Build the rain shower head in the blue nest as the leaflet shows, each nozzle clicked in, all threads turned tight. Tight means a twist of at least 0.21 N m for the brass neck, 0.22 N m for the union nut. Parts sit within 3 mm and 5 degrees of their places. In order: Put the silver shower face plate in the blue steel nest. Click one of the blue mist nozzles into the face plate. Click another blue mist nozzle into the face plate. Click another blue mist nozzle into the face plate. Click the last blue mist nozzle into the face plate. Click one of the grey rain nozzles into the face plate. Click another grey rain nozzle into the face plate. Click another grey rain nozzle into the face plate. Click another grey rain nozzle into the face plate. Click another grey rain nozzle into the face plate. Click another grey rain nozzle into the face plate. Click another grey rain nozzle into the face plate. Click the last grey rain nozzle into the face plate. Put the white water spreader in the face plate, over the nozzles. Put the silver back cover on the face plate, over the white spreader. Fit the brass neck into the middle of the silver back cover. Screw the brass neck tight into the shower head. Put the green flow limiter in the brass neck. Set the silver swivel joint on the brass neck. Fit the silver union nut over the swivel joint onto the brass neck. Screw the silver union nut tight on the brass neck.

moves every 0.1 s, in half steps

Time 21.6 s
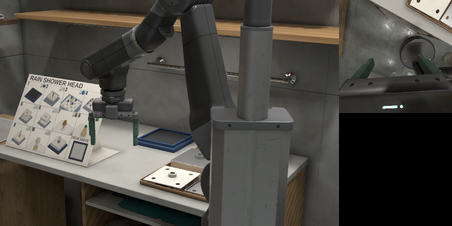C516 R459624596500600500600500497110e508513537

R502498498
B501502498
B502509493
B504519487
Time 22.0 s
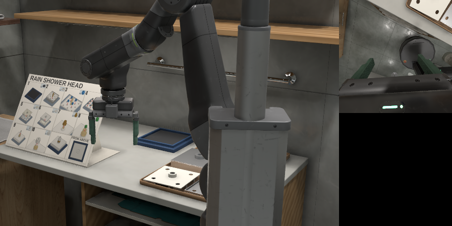C516 R459624597500600500600500495110e507513537

B506528480
B509536474
B511543468
B512550463
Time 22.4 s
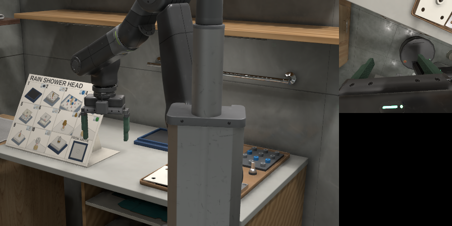C516 R452624606500600500599500488110e495513544

B514556459
R500500500 B516561456
B517565453
B517567451
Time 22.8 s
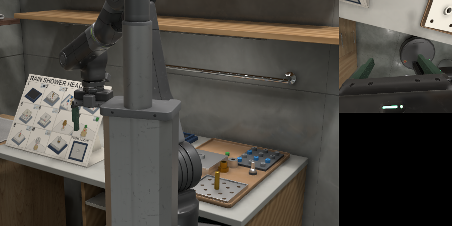C516 R440624627500600500596500474110e476513557

B518568450
B518567450
B517566452
B516563454
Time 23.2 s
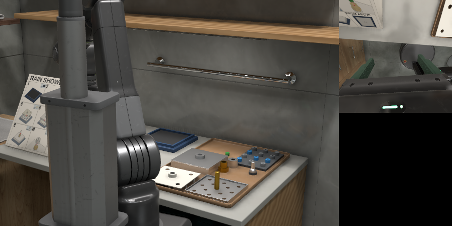C516 R431624649500600500592500460110e457513574

B515559457
B514554460
B512548465
B510541470
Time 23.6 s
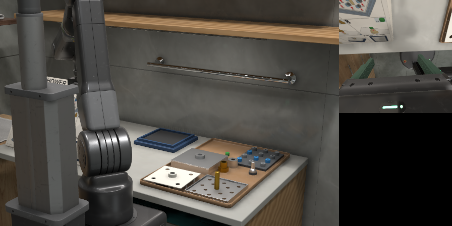C516 R427624667500600500586500450110e443513590

B508532476
B506524482
B503515489
hold
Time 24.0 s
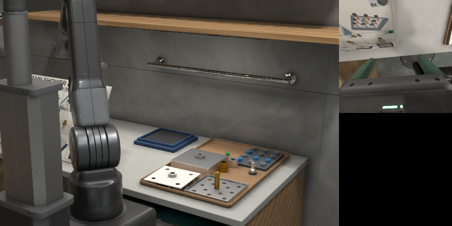C516 R426624675500600500584500446110e438513598

hold
hold
hold
hold
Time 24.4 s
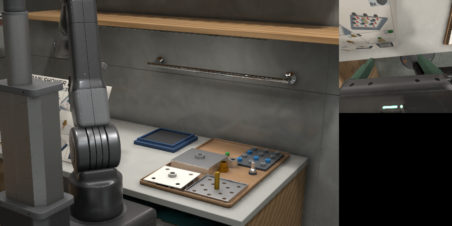C516 R426624674500600500584500446110e437513599

R508490494
R523480488500500500460
R546482476500500500460
R568490466500500500460
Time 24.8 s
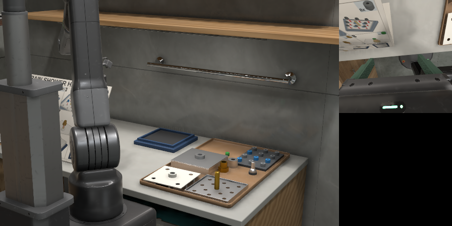C516 R433621671500600500584500446103e440511595

R584500457
R593506453500500500460
R597510452500500500461
R597514452
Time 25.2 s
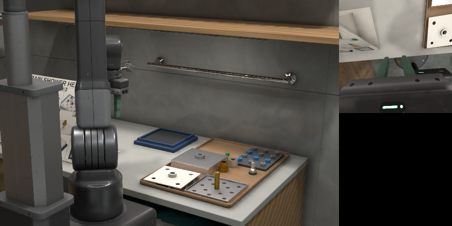C516 R453623662499600500584501446032e446509588

R595518453
R595518453
R595518453
R597520452
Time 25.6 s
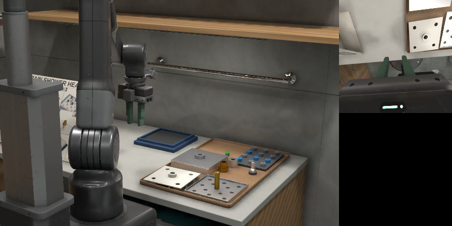C516 R471626653499600500584501446032e451508584

R597522452
R596524455499498498500
R594524455
R596524455
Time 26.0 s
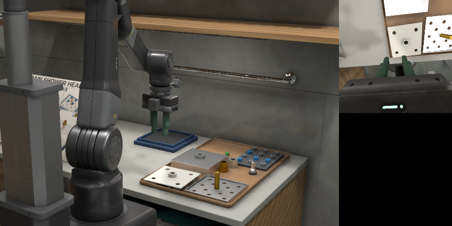C516 R493632642499600500584501446032e457509586

R595524453
R595526453
R593528453
R593530453
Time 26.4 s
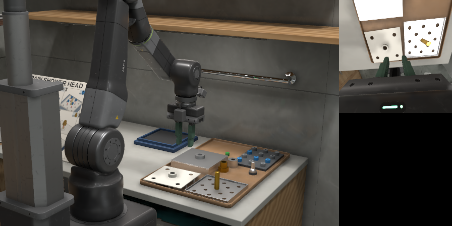C516 R511637633499600500584501446032e465511589

R594532455
R590534457
R581538461
R568540466
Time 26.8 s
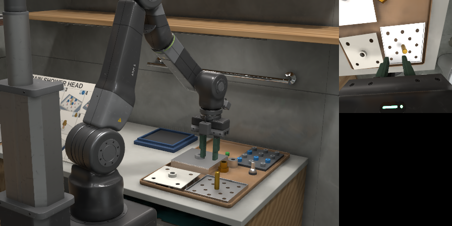C516 R532645623499600500584501446032e479515594

R547536478
R524526490
R507514497
hold
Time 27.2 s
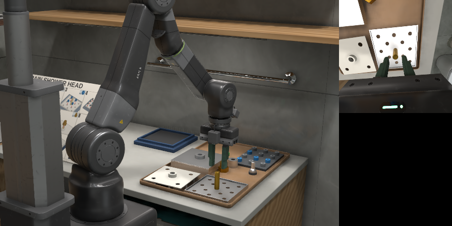C516 R537650621499600500584500446032e486518597

R499500498
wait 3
R497498499
hold
R497498499
hold
hold
R497510497
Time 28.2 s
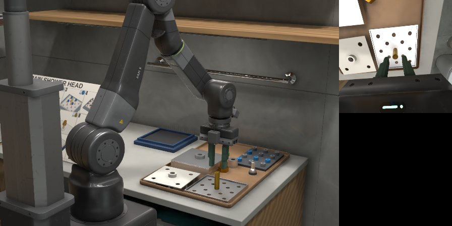C516 R537650621500600500584500446032e486518597

R495520498
R497526499
R498524501
R499526498
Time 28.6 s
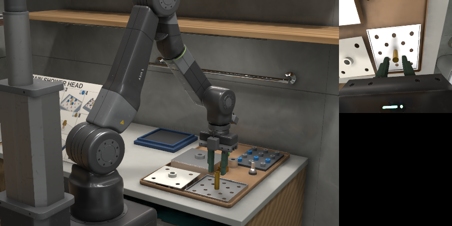C516 R536655621500600499584500446032e489520600

R499526498
R500520500
R497514499
R497506499
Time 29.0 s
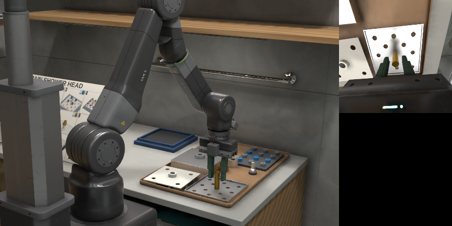C516 R536660620500600499584500446032e492522602

hold
hold
R497500499502498499468
hold
R499498498500500500500
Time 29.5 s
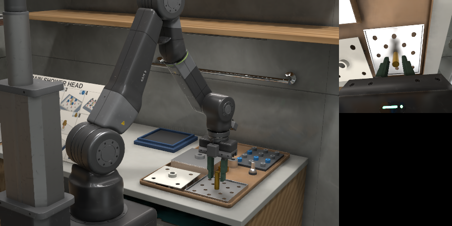C516 R536661620500600500585500447022e492522602

hold
hold
hold
R498490501
R498476501
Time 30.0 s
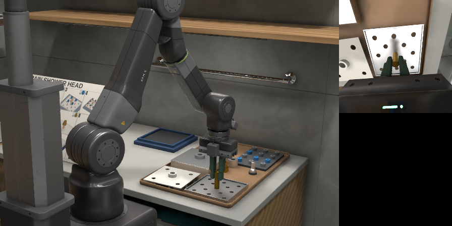C516 R536660621500600500585500447016e492522602

R495458509
R490442526
R480442554
R472454582
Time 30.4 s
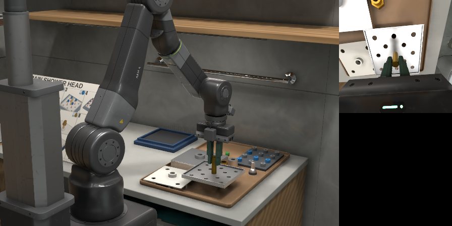C516 R533649629500600500585500447016e484518599

R466468597
R462476603
R462484605
R462488605
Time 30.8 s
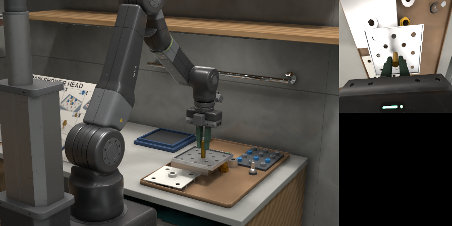C516 R526645651500600499585500447016e479519607

R462492605
R463494605
R463496607
R463498607
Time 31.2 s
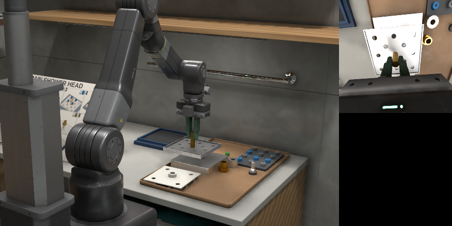C516 R519644671500600499585500447016e475524618

R463500605
R462500605
R462502605
R464502605
